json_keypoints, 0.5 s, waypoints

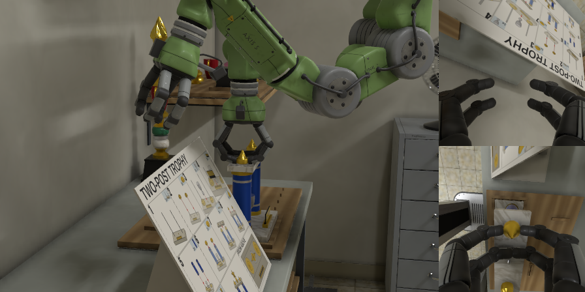R 399 159 947, 0 0 -100, 99 10 0, 20, tips 20 -18 130, 18 18 131, -18 6 125, -18 -6 125. L 507 471 1084, 35 20 -92, -49 87 -1, 54, tips 18 35 134, 18 -35 134, -18 -34 134, -18 35 134. Base. Camera 157 1587 1270, 20 -96 -19, -98 -20 0
{"right": {"points": [398.4, 158.6, 1067.4, 378.9, 156.8, 947.3, 418.8, 160.9, 947.4], "thumb": [19.5, -17.7, 130.3], "index": [18.4, 18.4, 130.7], "middle": [-18.4, 6.2, 125.5], "ring": [-18.4, -5.6, 125.1]}, "left": {"points": [464.2, 447.1, 1193.8, 488.2, 502.7, 1083.8, 524.8, 438.4, 1084.2], "thumb": [18.4, 35.0, 134.0], "index": [18.4, -35.0, 134.1], "middle": [-18.4, -34.0, 133.8], "ring": [-18.4, 34.6, 134.4]}, "base": [0.0, 0.0, 0.000]}

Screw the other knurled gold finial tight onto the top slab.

{"right": {"points": [394.1, 159.3, 1067.4, 381.5, 161.3, 947.3, 407.4, 157.2, 947.4], "thumb": [18.7, -16.2, 129.5], "index": [18.4, 15.4, 130.2], "middle": [-18.4, 5.6, 125.0], "ring": [-18.4, -5.1, 124.6]}, "left": {"points": [464.5, 447.0, 1193.7, 488.4, 502.7, 1083.7, 525.2, 438.2, 1084.1], "thumb": [18.4, 35.0, 133.9], "index": [18.4, -35.4, 134.4], "middle": [-18.4, -34.1, 133.5], "ring": [-18.4, 34.2, 134.2]}, "base": [0.0, 0.6, 0.000]}
